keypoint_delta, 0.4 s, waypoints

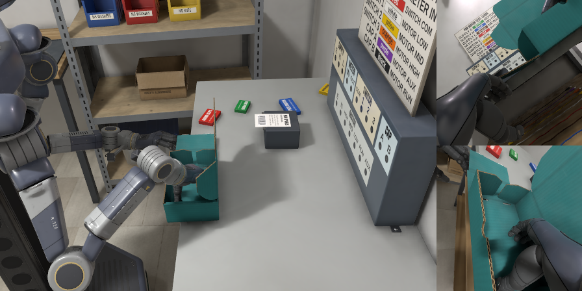R -113 798 812, 2 100 0, 59 -1 81, 82, tips 14 -3 124, 21 96 125, 3 94 125, -12 96 122, -28 96 106. L -194 864 1066, 74 64 -18, -63 77 15, 60, tips 15 -9 124, 21 -84 125, 4 -84 125, -12 -84 121, -27 -87 109. Base. Camera 1614, -3 61 79, 100 4 0

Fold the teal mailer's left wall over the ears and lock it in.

R501520498499498504492500497t502503501i500500501m502507502r500500500l500500499 L515445506497497486489504476t500500500i500500500m500499500r500500500l500500500 B500500500
